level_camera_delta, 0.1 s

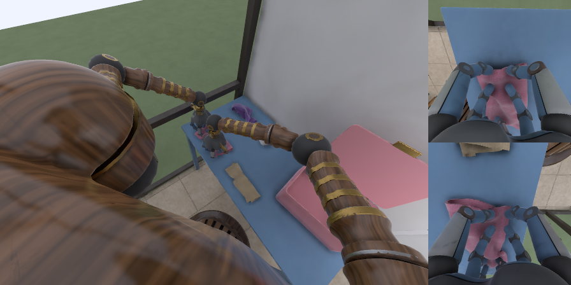R 3 863 472, 0 100 0, -98 0 17, 37, tips 0 -28 179, 29 0 179, 0 29 179, -28 0 179. L -81 866 641, 0 100 0, 18 0 98, 47, tips 0 34 178, 33 0 179, 0 -33 179, -33 0 178. Base. Head 35 58. Camera 1684, 0 85 53, 100 0 0

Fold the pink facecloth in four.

R500506499500500500501i500500500m500500500r500500500 L500504500500500500501t500500500i500500500m500500500r500500500 B500500500 E499500
